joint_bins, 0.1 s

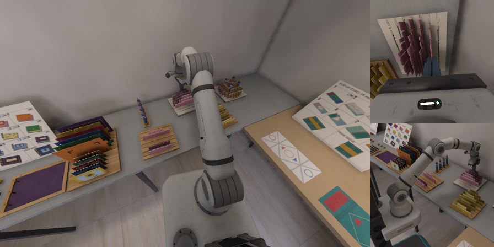R joints -2 50 65 -3 63 77, 746 15 903, 2 -4 -100, 96 28 0, 1. Torso joints 458. Camera -3 136 1482, 60 -12 -79, -19 -98 0

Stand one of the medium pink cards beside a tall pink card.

128 129 129 128 127 128 1 128
